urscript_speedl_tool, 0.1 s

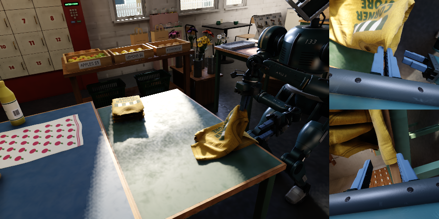R 417 603 841, -90 17 -41, 16 99 6, 49. L 323 476 860, -16 98 -7, 89 17 43, 5. Base. Camera 618, -3 47 88, 100 7 0

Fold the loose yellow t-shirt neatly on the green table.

speedl(in_tool([-0.015, 0.011, -0.005, -0.02, 0.03, -0.08]), a=5) # right
rq_move(132) # right
speedl(in_tool([0.000, 0.000, 0.000, 0.00, 0.00, 0.00]), a=5) # left
rq_move(255) # left
set_base([0.000, 0.000, 0.00])
